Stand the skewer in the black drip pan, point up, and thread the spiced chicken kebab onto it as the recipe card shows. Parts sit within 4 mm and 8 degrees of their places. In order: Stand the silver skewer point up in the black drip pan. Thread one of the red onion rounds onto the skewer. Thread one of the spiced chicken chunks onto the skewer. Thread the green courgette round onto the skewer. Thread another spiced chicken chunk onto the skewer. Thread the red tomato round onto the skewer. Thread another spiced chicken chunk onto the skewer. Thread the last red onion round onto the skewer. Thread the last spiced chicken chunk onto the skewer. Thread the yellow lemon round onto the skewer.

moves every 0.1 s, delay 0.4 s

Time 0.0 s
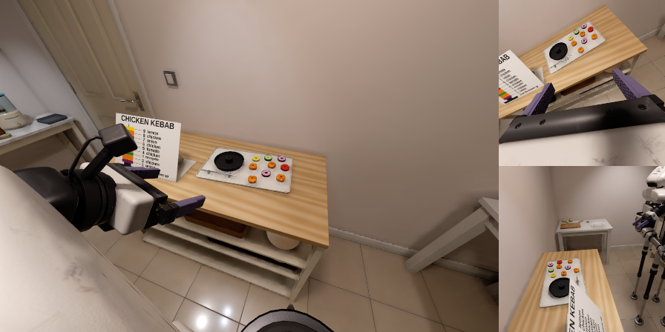C538 R464557311532560573586513451110e424609260

hold
B502503500
B507511500
B514521500
B519529500
B520531500
B517528500
B512519500
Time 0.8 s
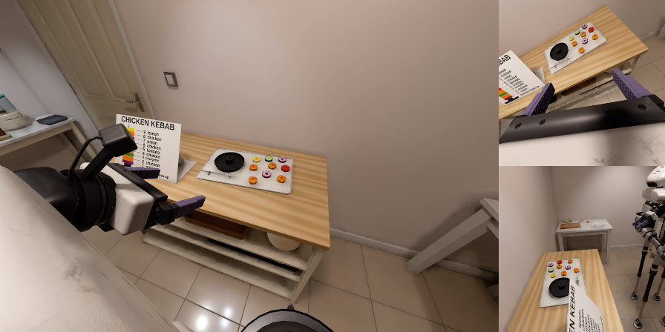C538 R464557311532560573586514451110e424609259

hold
hold
hold
hold
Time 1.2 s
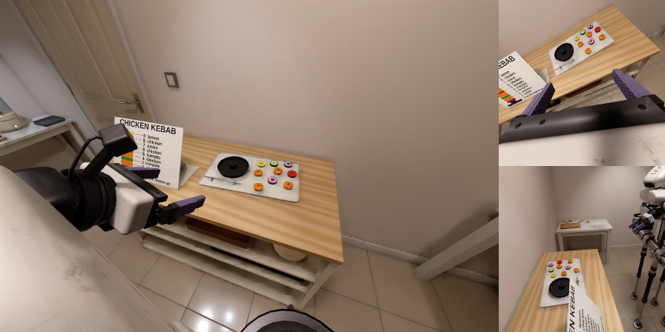C538 R464557311532560573586513451110e425609258

hold
hold
hold
hold
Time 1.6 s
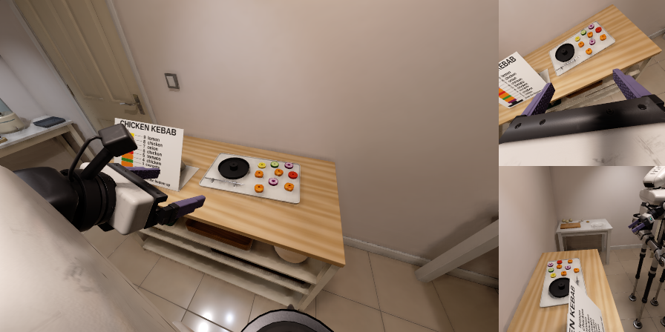C538 R464557311532560573586513451110e424609260

R500500501
R500499502500498498500
R500497504501497497500
R500496506501495495500e501501505
R500495508501494494500e502502510
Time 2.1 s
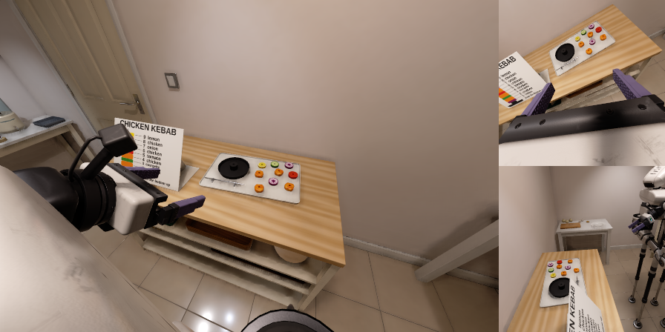C538 R464557311532560573586513451110e424609260

R500494510501493492500e503502511
R499492512502492490500e504502513
R499490513503490488500e504503513
R499489514503489486500e505503515
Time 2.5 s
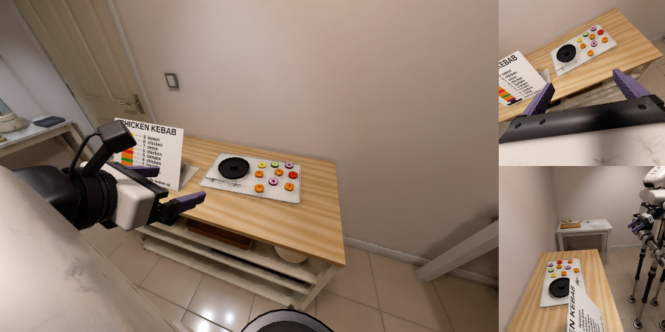C538 R464556312532558575589510455110e424609261

R500487516503488485500e505502516
R499486517503487482500e506503517
R498485518504487480500e507504518
R498483518505486478500e508505520
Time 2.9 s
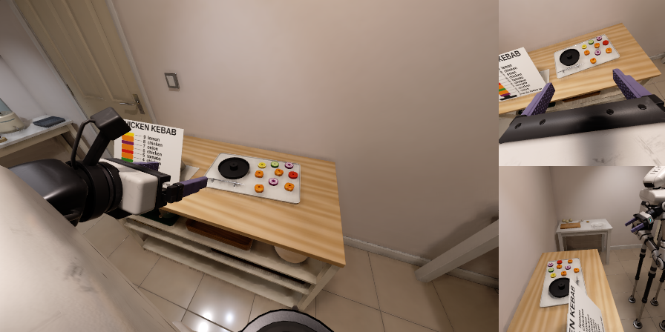C538 R463553317530552580594499465110e426610266

R498481519505486476500e509505521
R497480519505486473500e511505523
R496479519506486471500e513506524
R496479518507487469500e515506525
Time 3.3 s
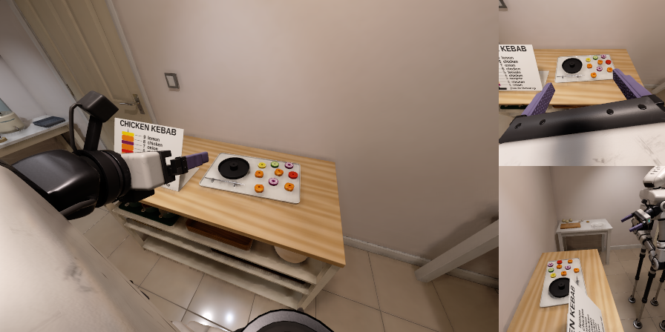C538 R463547324527542587595476482110e428611273

R495477518508487467500e516506525
R493477517508488464500e517506525
R492476515509489462500e519505525
R490477513509490460500e520506525
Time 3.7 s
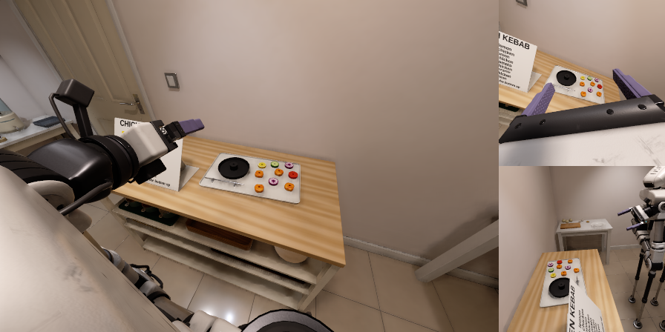C538 R462540330522528593585448495110e432612282

R488477511510490459500e522505526
R486477509512491457500e524505526
R484478506513492456500e525505526
R480480502515492454500e527504525
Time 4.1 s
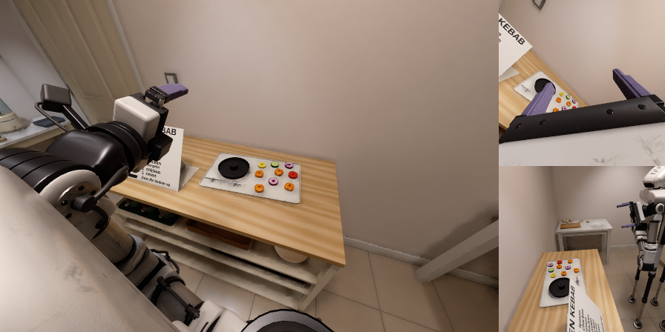C538 R459530338513507599546411500110e439615292

R476482498516493453500e529503526
R473486494518494451500e531503525
R470490489520494450500e532502524
R467496485522494449500e534501523
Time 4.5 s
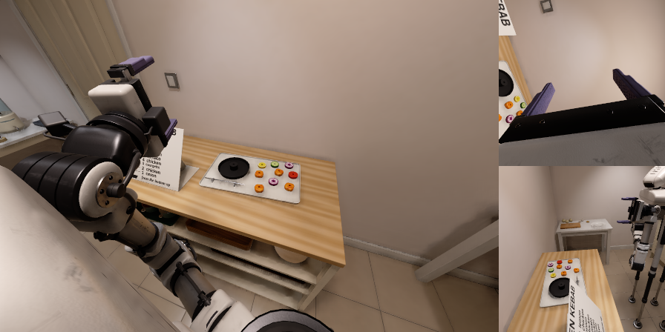C538 R453521342498487599488401487110e448616302

R464503482523494448500e535500523
R463511480525493447500e537499521
R462519478527492447500e540498520
R461528479527491448500e544498520
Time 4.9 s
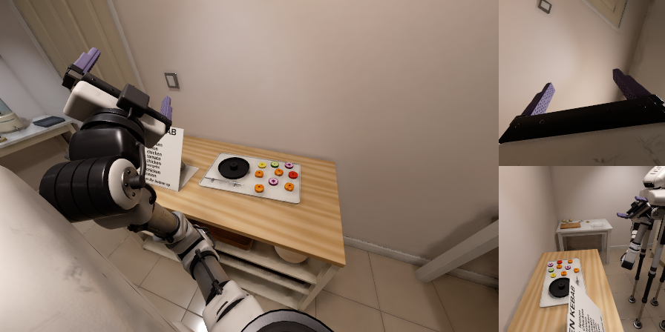C538 R443516340475473593433436463110e460617312

R462537482526488451500e547497518
R466542488522485456500e547497515
R471545495514483464500e547497512
R476543502505481473500e546496509
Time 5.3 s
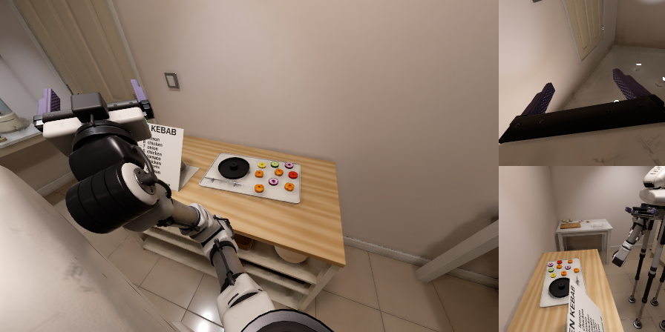C538 R428520332445472579417511446110e475617321

R482540509495481481500e546495507
R489535516486482489500e546495505
R495528521479484495500e546493503
R501522526473486500500e546491501
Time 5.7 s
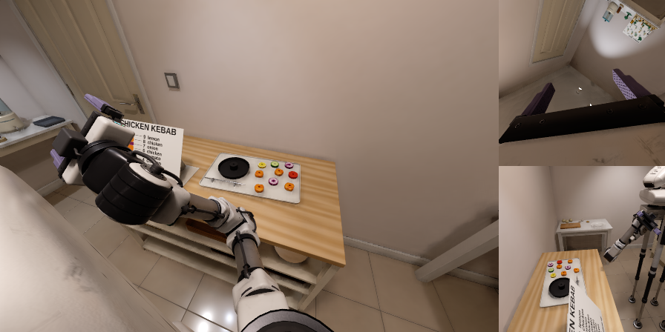C538 R414536327420493559454570446110e493616328

R505518529469489502500e543490499
R508517533468492502500e541487499
R508520536470494501500e539484498
R507528540473496497500e537479499
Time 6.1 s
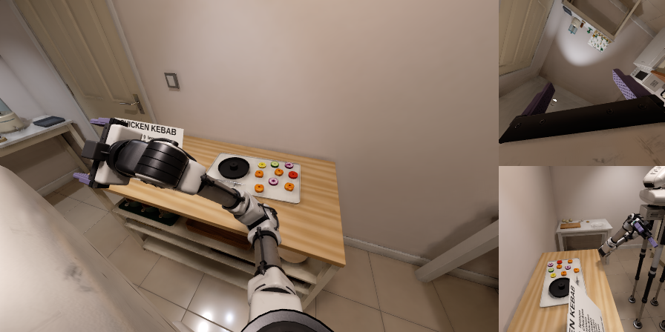C538 R409550332408516537482567428110e511614330

R506541545477498492500e534472499
R507554547482499487500e529467500
R511561546488500484500e525466500
R516562543493501483500e520467500
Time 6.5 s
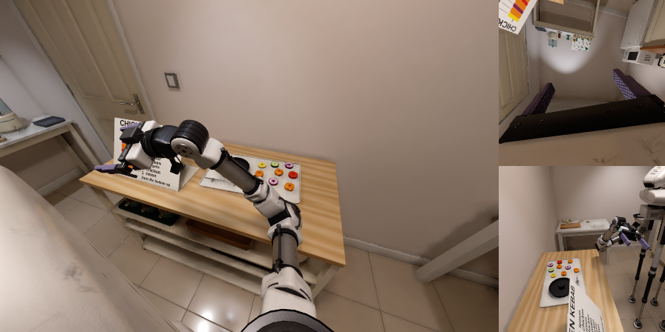C538 R412558345405525517491530405110e528610329

R523560541495502483500e516466500
R530556540496502483500e514467499
R536551540497503485500e514470497
R540545539497504486500e511472497
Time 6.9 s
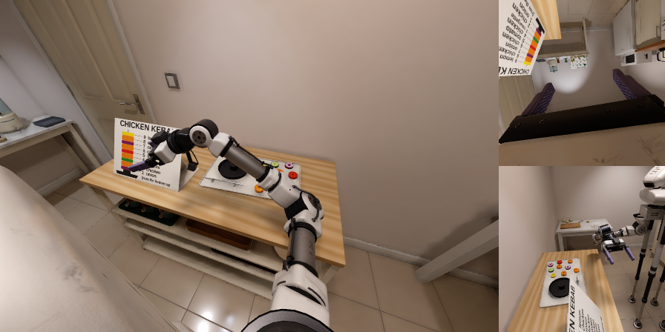C538 R415578363410542506496505400110e540598329

R543539536498505488500e511474496
R545533534498506489500
R546528531499506490500
R544524528499505491500
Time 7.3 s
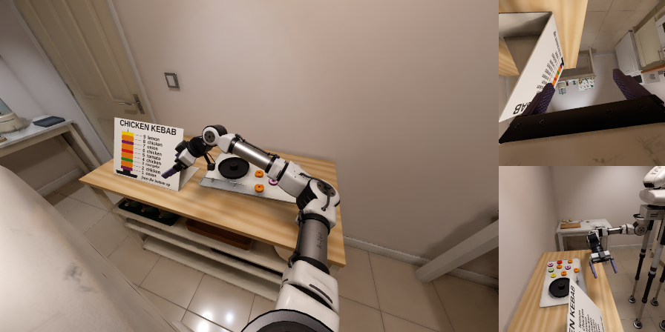C538 R426601379421561505494500400110e546585329

R542519525499505492500
R538514521499505494500
R534511518500504495500
R529508515500503496500
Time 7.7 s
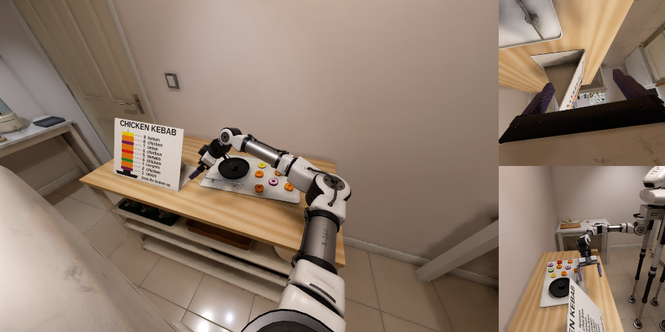C538 R444615393432573508486499401110e550580327

R524506511500503496500
R517504508500503497500
R511502505
hold
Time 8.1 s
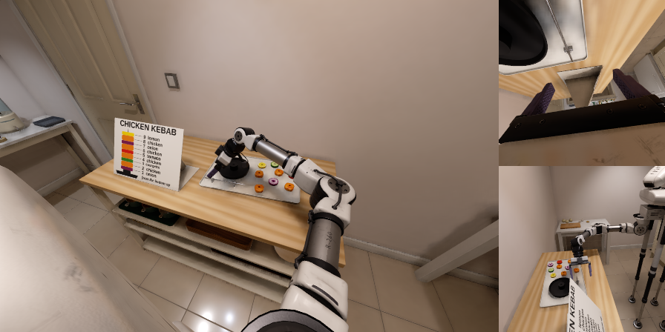C538 R460622402439578511480499402110e553581326

hold
R500500500
hold
hold
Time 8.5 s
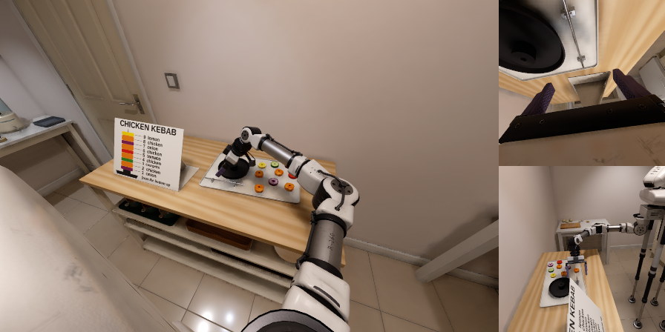C538 R467623405443581513477500403110e554581325

hold
R498507500500500500460
R497513501500500499460
R496518501500500499460
R496518501
R496518500499500500460
R496517501499500500460
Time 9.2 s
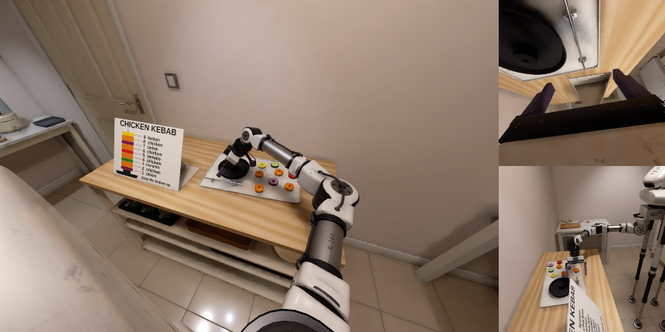C538 R468625405443581513477500403110e554582325

R496517501500500500460e497506501
R496518501500500500470e497505501
R497517500
R495517501
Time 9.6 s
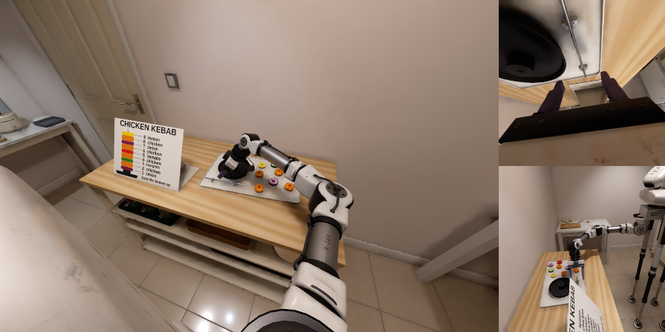C538 R466632406443581513477499403061e553585325

R494519501
R493520501
R494517501
R495512502500501500500
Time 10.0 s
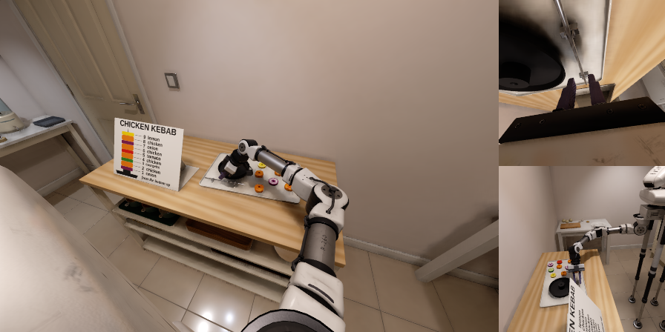C538 R464639406443581512477499403024e551588326

R497506501
R499502500
hold
R500500500500500500476
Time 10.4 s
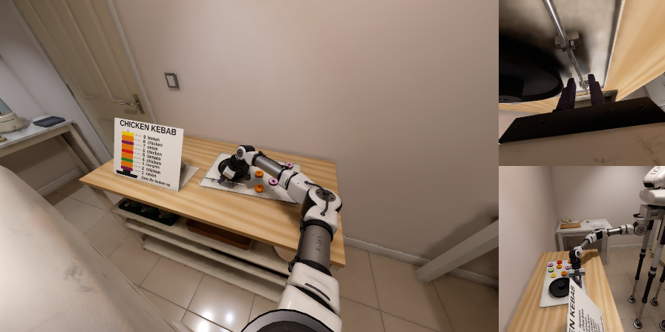C538 R462646406443581512477499403024e549592327

hold
hold
hold
hold
hold
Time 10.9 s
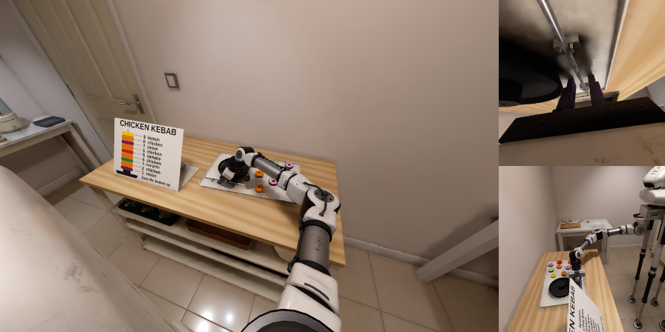C538 R461647407443581513476499403024e548593327

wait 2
R500490501
R501480501500499499500e501487501
R501477502503496496500e499482503
R502482502507492493500e498481504
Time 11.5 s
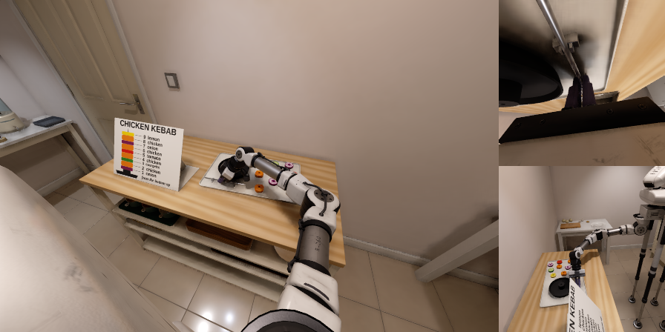C538 R461647406443581513477499403004e548593327

R502487503509489491500
R504488504510487490500
R504488504511487489500
R504488504511487489500
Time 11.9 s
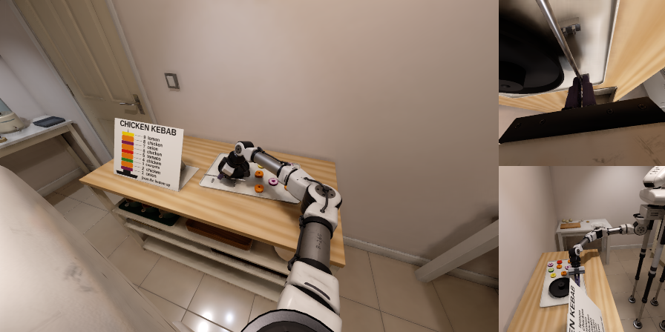C538 R462641407446583513480502402004e548589328

R504488504511487489500
R504488505511487489500
R504489505511487489500e496481502
R504490506511487489500
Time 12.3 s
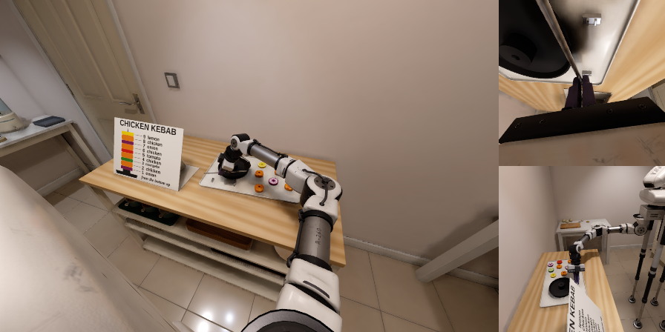C538 R463636408454587516497516401004e546583329

R505490507511487488500
R505490507511487488500
R505490506511487489500
R505490506511487489500
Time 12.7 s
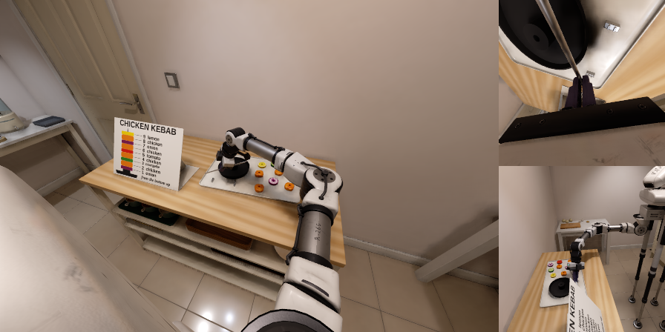C538 R465631410464591522518530406004e545576330

R505490507511487489500
R505491508511487489500
R505492508511487489500e500488499
R505492508511487489500e501487498
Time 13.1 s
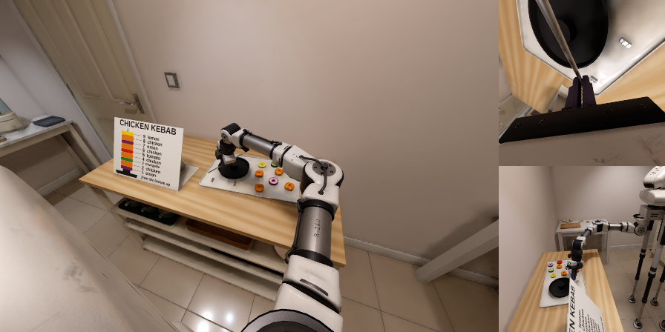C538 R467627413474592531543539419004e544571330

R505492509511487489500
R505493509511487489500
R505493509511486489500
R505493509511487489500
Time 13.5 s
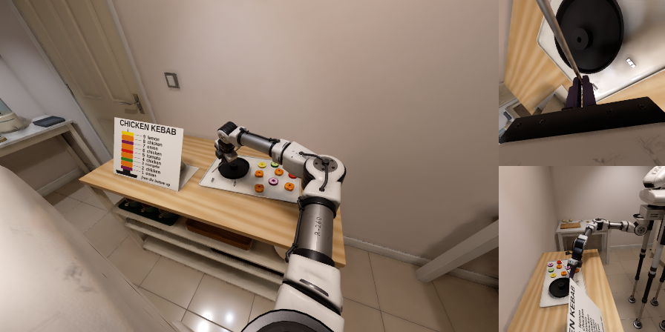C538 R469624416481590539561542433004e544567329

R505493509511487489500
R505493509511487489500
R505494510512487489500e503491497
R505495510512487489500
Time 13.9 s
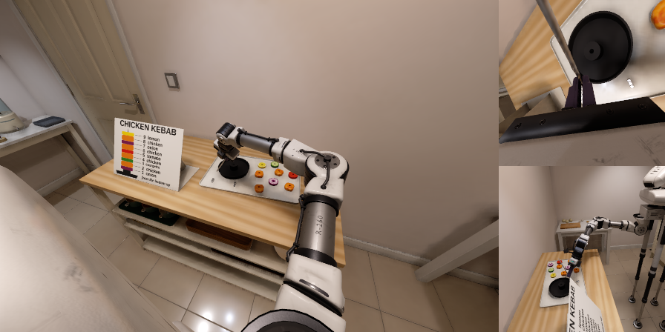C538 R471621420486585551580540455004e544564329

R505495510511487489500
R506495510511487489500
R505495511511487489500
R505496510511486489500
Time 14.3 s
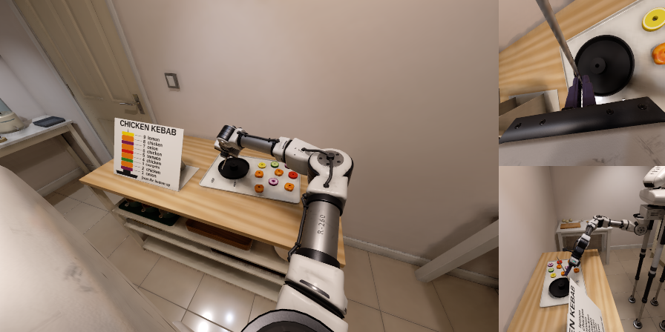C538 R473619424488578561592532477004e545561328

R505497510511486489500
R505497510511487490500
R504498510510489491500
R504498508508491492500
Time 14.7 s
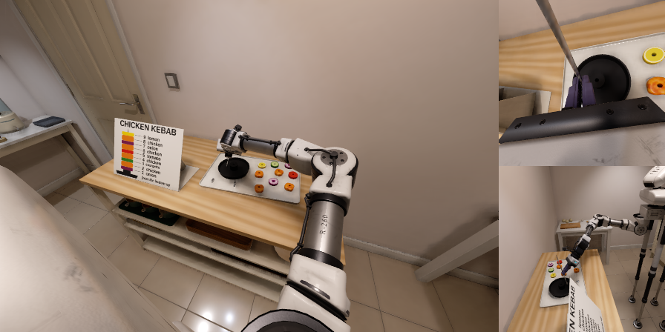C538 R475617429487570570598519499004e547559327

R503499505505494495500
R502499503502497497500
R500500501501499499500
hold
